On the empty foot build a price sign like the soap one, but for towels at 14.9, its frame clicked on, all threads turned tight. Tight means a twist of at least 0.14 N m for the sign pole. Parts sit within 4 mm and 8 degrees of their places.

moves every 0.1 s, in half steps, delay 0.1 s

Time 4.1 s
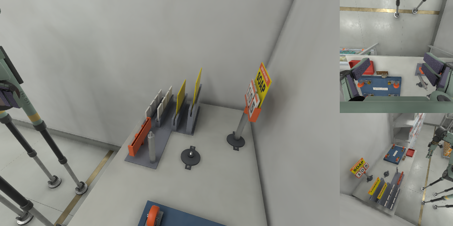C537 R398560320500600500525500597120e321541297

hold
B504500500
B514498500
B529497500
B543495500
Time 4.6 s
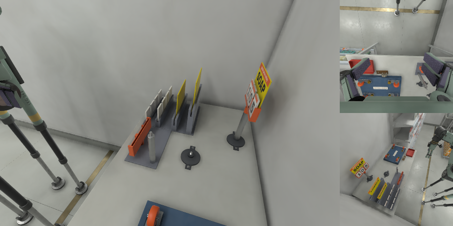C537 R405560317500600500525500597120e326541295

B554494499
B560493499
B563493499
B561493500
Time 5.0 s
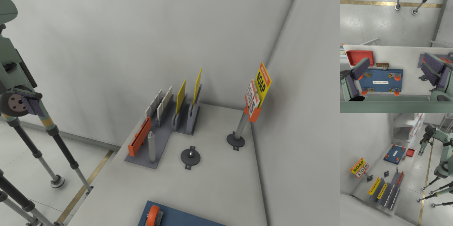C537 R428560308500600500526500597120e348541286

B556494500
B547495499
B533496499
B519497500
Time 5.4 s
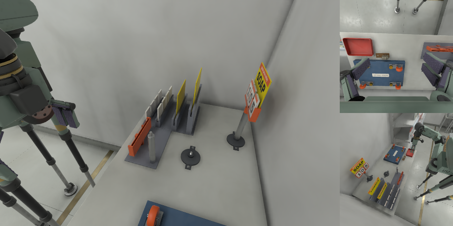C537 R444560301500600500526500597120e367541279

hold
hold
hold
hold
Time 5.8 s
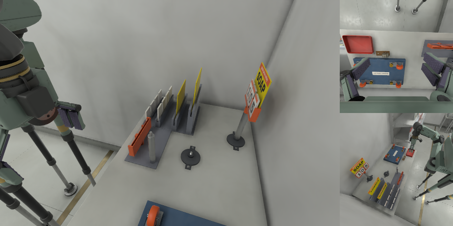C537 R445560301500600500526500597120e368541278

hold
hold
hold
R509504510500496500460
R520508523500492500460
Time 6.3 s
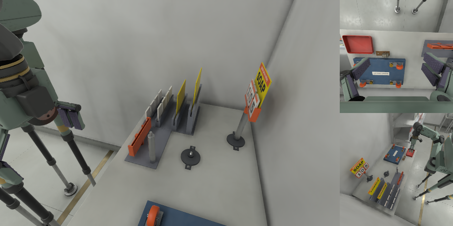C537 R445560301500600500526500597120e369541278

R536514544500486500460
R550520563500478500460e561486495
R562524578500474500460e577482497
R569526584500472500460e589482498
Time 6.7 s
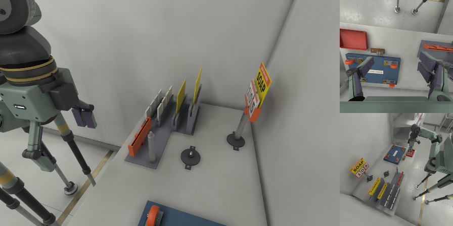C537 R454564311500600500513500599098e381538277

R572526588500470500460e599484502
R570528585501470498468e599486508
R572528586501470498500e601488515
R572528586503470499500e602490522
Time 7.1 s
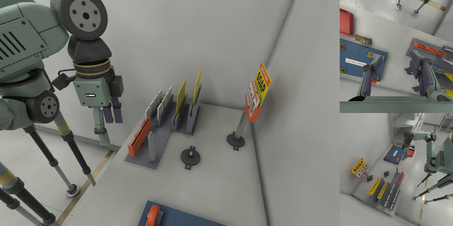C537 R468569329500600499492501600061e402534279

R570528585503470499500e616514520
R565532581501472498500e618532519
R555546567501478498500
R541558548501484498500
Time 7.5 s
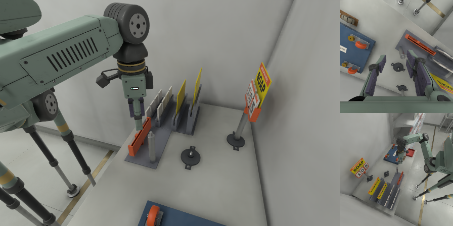C537 R484577347500600500471500596052e424538283

R525560527501490498500
R511550512
R503534503
R500516500
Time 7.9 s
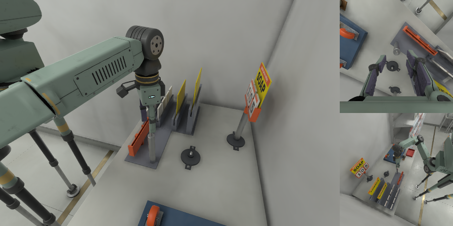C537 R487587351500600500467500594052e430543284

R499506497
hold
R500500500
hold
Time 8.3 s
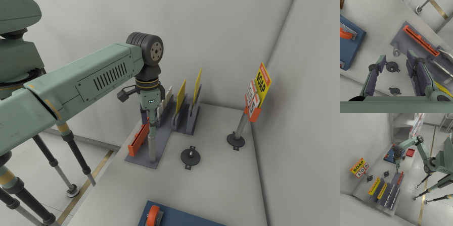C537 R487588351500600500467500594052e429543283

hold
hold
R500512500500498500488
R500528500
R500548500
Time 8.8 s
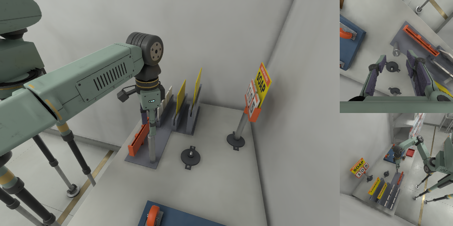C537 R487590351500600500466500594047e430544283

R500560500
R499566502
R499566502e503524492
R500552500502500501500e501516496
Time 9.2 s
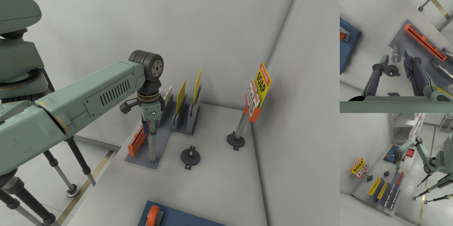C537 R487602352500600500466500594040e431550281

R500536500e501514496
R500518500
hold
hold
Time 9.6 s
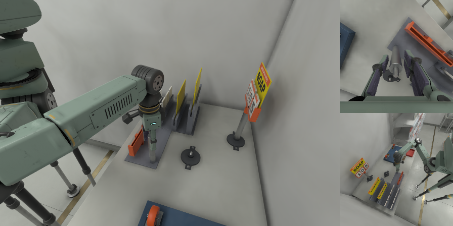C537 R487609352500600500466500594040e431552281

R500500500500500500477
R500500500
hold
hold
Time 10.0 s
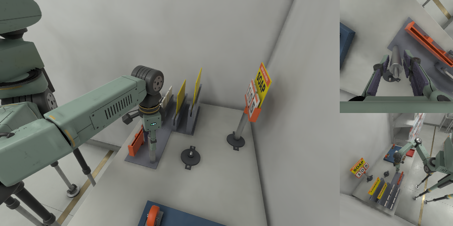C537 R487609352500600500466500594026e431552281

hold
hold
hold
R500500500500500500492
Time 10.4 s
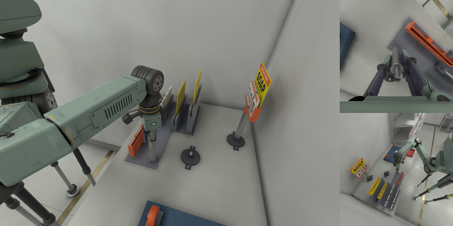C537 R487609352500600501466499594024e431552281

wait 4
R500488500
R500474500
R500456500
R503446499
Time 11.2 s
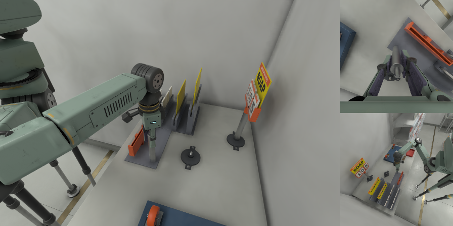C537 R487605352500600501466499594024e430550281

R510446501
R522454503
R544472508
R566488512
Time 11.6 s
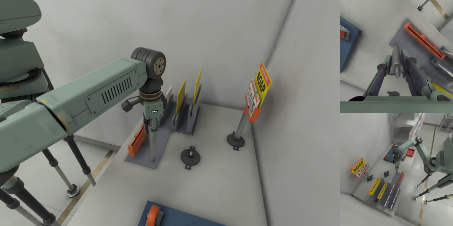C537 R490595352500600501466499594024e433546284

R586500514
R600502517
R604504518
R602504517
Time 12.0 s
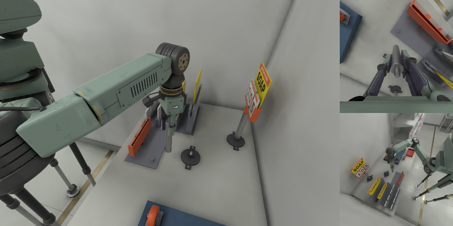C537 R511595356499600501466499594024e447547294

R586506514499500497500
R568508510
R544516507
R524522504
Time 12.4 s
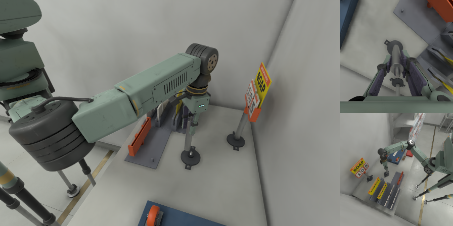C537 R525597358499600500466499594024e456549302

R510520501
R503512499
R500506500
hold
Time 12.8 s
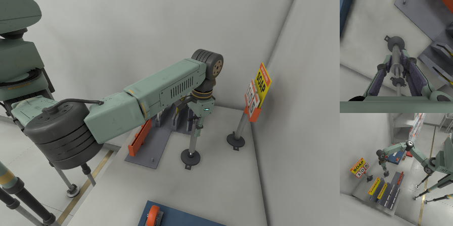C537 R527600358500600500466500594024e457551302

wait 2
R500500500
R497502501
R497506501
R500508500
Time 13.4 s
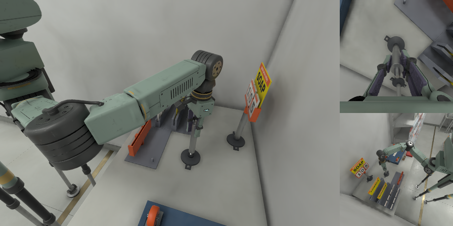C537 R526600358500600500466500594024e457551302

R501510498
R500510500
R500510500
R500508500
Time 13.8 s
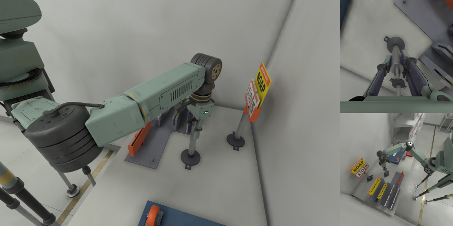C537 R526602358500600500466500594024e457552301

R500508500
R499506504
R499508502
R499500502
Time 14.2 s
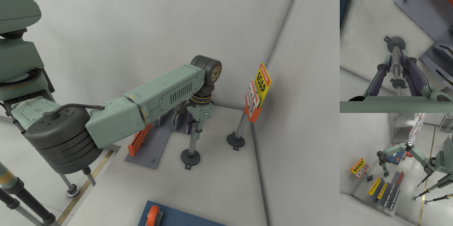C537 R527603358500600500466500594024e457552301

hold
hold
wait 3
R499498504500536500504
R498498506500576500500
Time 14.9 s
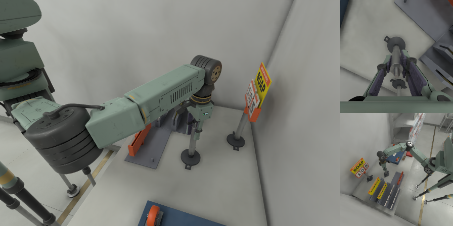C537 R527603358500600500475500597024e457552301

R499498504500598500500
R499498504500606500500
R499498504500612500500
R499498504500608500500
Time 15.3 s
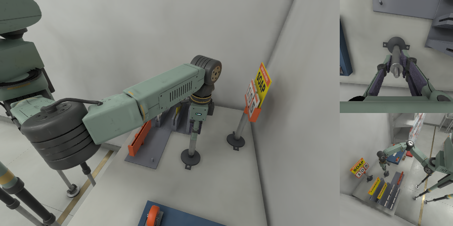C537 R527603358500600500536500593024e456548302

R498498506500584500500
R498498506500556500500
R499498504499542502500
R499498504499538502500
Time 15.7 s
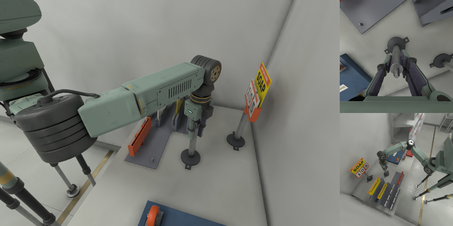C537 R527603358500600500579500561024e455545302

R499498504500538500500e500500500
R499498504500542500500e506512500
R499498504502566501500
R499498504502594501500
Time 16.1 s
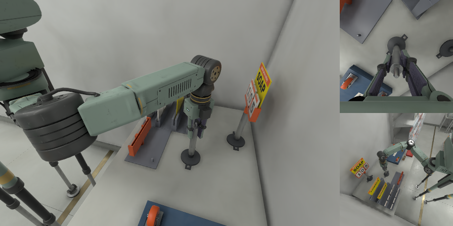C537 R526603358500600499594500535024e455546302

R499498504500608500500e502502501
R499498504500610500500
R499498504500612500500
R499498504500612500500e502504501
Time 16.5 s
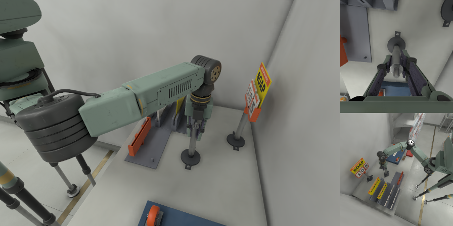C537 R526603358500600500588500452024e455544303

R499498504500610500500
R499498504500608500500
R499498504500580500500e497492501
R499498504500554500500e503510497
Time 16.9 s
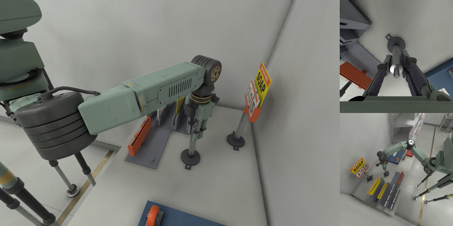C537 R526603358500600500540500408024e455544303

R499498504500540500500e506520496
R499498504500538500500
R499498504500538500500
R499498504500542500500
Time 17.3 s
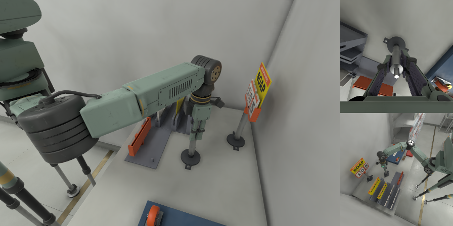C537 R527603358500600500511500401024e456546303

R499498504500566500500
R499498504500592500500e498498499
R499498504500608500500e501506498
R499498504500610500500
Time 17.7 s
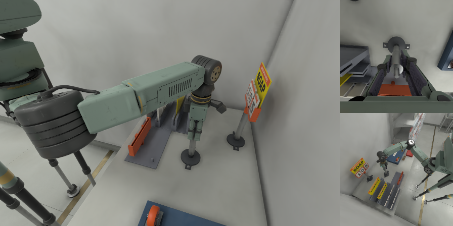C537 R527603358500600500460500409024e455545303

R499498504500610500500e500500500
R499498504500612500500e503506499
R497498503500610500500
R497498503500612500500e501498503
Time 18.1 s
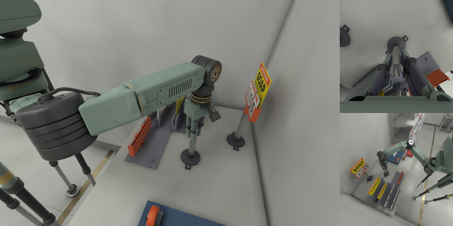C537 R527603358500600500407500464024e455545303

R499498504500606500500e504506501
R499500504500596500511
R497500503502570501500
R497500503500546500500
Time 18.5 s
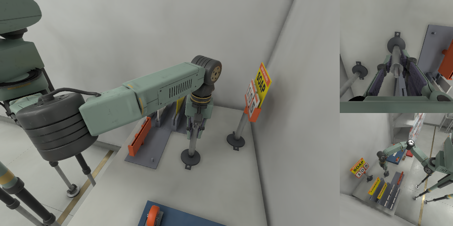C537 R527603358500600500406500534026e455544303

R500500500500522500500
R500500500500508500500
hold
hold
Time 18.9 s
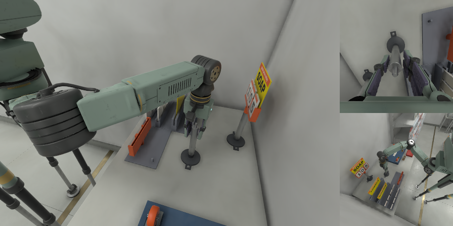C537 R526604358500600500412500547035e455544303

hold
hold
R500500500500462500500
R500500500500422500500
R500500500500398500500
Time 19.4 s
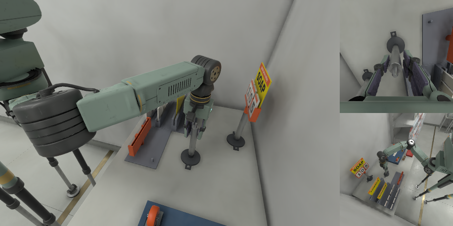C537 R526603358500600500403500523035e455545303

R500500500500390500500
R502500501500386500500
R500500500500386500500
R500500500502388501500e504528493
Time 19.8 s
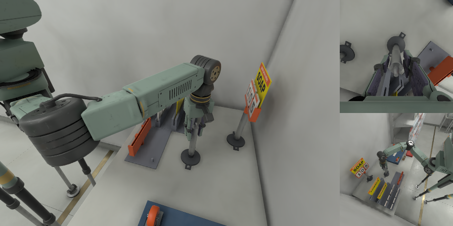C537 R526603358500600500410500455035e457550302

R500500500500388500500
R500500500500388500500
R500500500500386500500
R500500500500386500500
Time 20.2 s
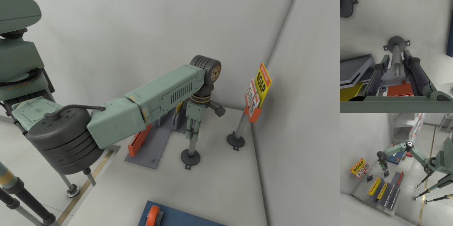C537 R526603358500600500480500402035e458554301

R500500500500388500500
R500500500500386500500
R500500500502388501500
R500500500500384500500
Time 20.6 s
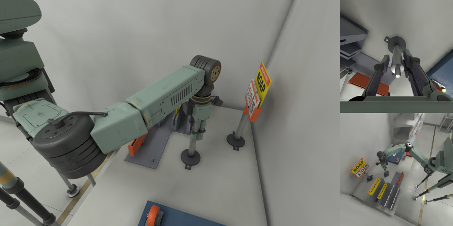C537 R526603358500600500547500412035e458557301

R500500500500384500500
R499500502500386500500e498496499
R500500500500386500500
R500500500500386500500
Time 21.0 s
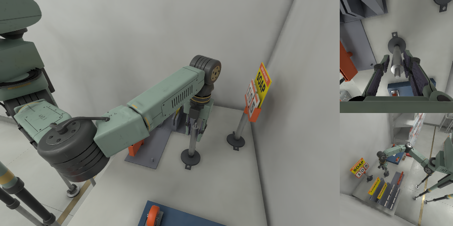C537 R526603358500600500597500474035e459558301

R500502500502388501500
R502500501502386501500
R500500500500386500500e497486501
R500500500500384500500
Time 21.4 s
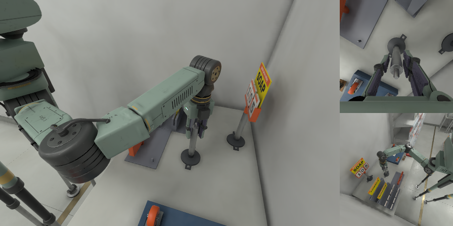C537 R526603358500600500586500551035e459559301

R500500500500386500500
R500500500500388500500
R500500500500386500500
R500500500500392500500
